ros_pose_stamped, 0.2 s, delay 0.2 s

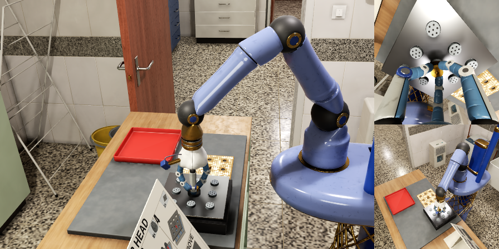R 464 201 99, 1 1 -100, 16 -99 -1, 19, tips 0 -16 146, 16 3 146, -14 14 146. Base. Camera 287 1148 841, 17 -86 -48, -98 -17 -5
pose: {position: {x: 0.4637, y: 0.2010, z: 0.0986}, orientation: {x: -0.997, y: -0.079, z: -0.004, w: 0.004}}
gripper: {position: 0.0190}
thumb: {thumb_x: 0.0000, thumb_y: -0.0162, thumb_z: 0.1458}
index: {index_x: 0.0163, index_y: 0.0031, index_z: 0.1456}
middle: {middle_x: -0.0136, middle_y: 0.0143, middle_z: 0.1456}
base: {forward: 0.0000, left: 0.0000, turn_left: 0.000}

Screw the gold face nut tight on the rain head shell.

pose: {position: {x: 0.4635, y: 0.1993, z: 0.0995}, orientation: {x: -0.998, y: 0.057, z: -0.004, w: 0.004}}
gripper: {position: 0.0026}
thumb: {thumb_x: 0.0000, thumb_y: 0.0022, thumb_z: 0.1358}
index: {index_x: -0.0151, index_y: 0.0053, index_z: 0.1292}
middle: {middle_x: 0.0052, middle_y: -0.0122, middle_z: 0.1286}
base: {forward: 0.0001, left: -0.0001, turn_left: -0.001}
